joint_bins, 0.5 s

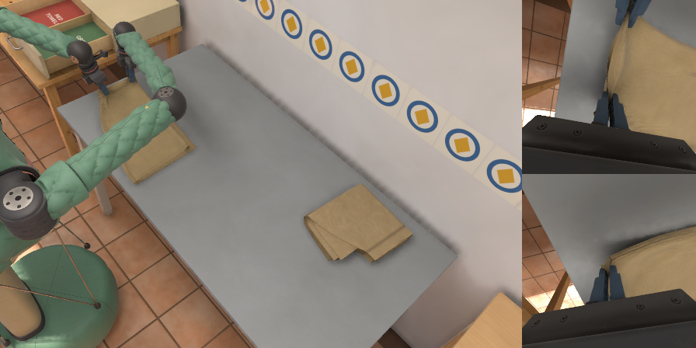R joints 94 -7 -96 75 -81 93 -100, 701 320 60, -10 -14 -98, 4 -99 14, 6. L joints 103 74 -107 136 -100 72 -114, 574 313 62, 23 -13 -96, 3 -99 14, 5. Torso joints 537. Base. Camera 54 -1116 1389, 45 42 -79, 76 -65 9

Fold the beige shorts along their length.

141 141 138 141 137 139 129 8 148 114 138 129 152 142 140 6 127 128 128 128
